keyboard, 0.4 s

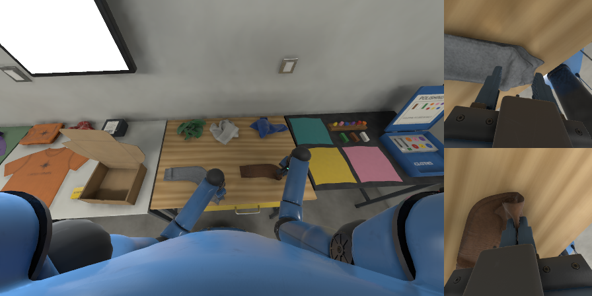R 354 784 357, 1 100 6, 64 4 -76, 7. L -28 801 242, 0 100 0, 63 0 -78, 50. Base. Head 0 56. Camera 1642, 0 83 56, 100 0 0

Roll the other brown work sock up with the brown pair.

R> a11 r4 w11 k10 q3 l11 x3
